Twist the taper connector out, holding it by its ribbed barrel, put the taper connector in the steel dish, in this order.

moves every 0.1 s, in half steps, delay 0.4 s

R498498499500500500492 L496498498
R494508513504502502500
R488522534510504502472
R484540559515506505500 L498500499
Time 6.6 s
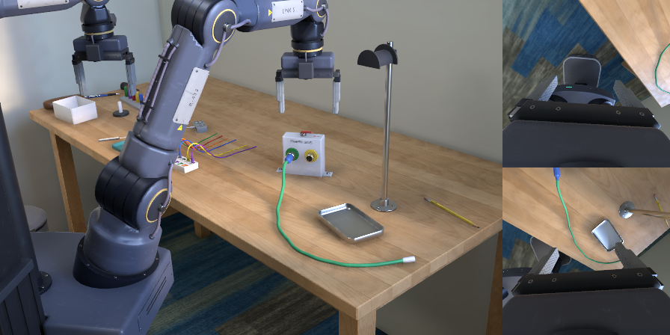C524 R528607570500600500598500482110e479540509 L414593581500600500598500482110e348534537

R480552577519508507460
R479562583520510509463
R476568584523510508460
R477572582524510509472
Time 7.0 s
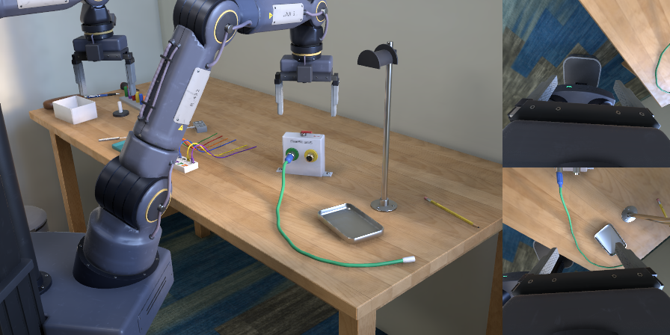C524 R526610575498600504598503480106e480541510 L413593581500600500598500482110e348534537

R479574578524512509482
R480578572524512509500
R482578562523510508500
R485566546519508507500
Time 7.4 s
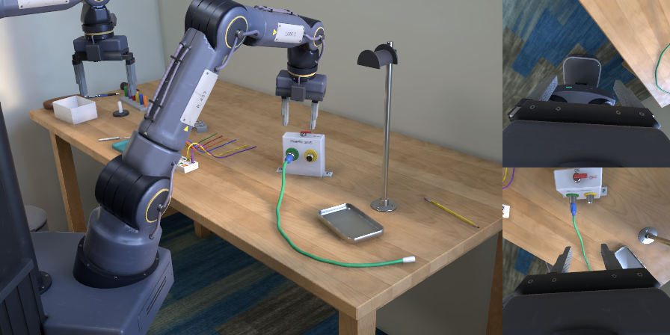C524 R522624593493598519596512474048e483545518 L414594581500600500598500482110e348534538

R489550533514506504500
R493530519510504502500
R494516508
R497506503
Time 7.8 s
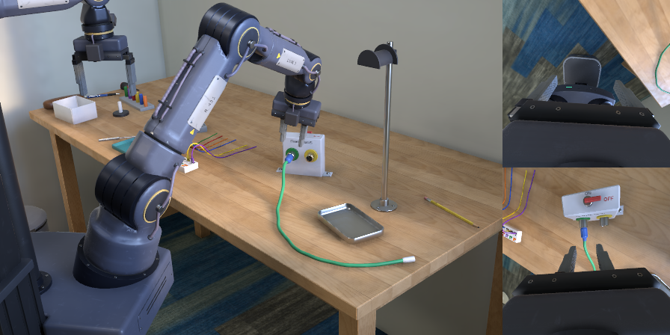C524 R519641607488593535592523470038e488551525 L414594581500600500598500482110e348534537

hold
hold
hold
hold
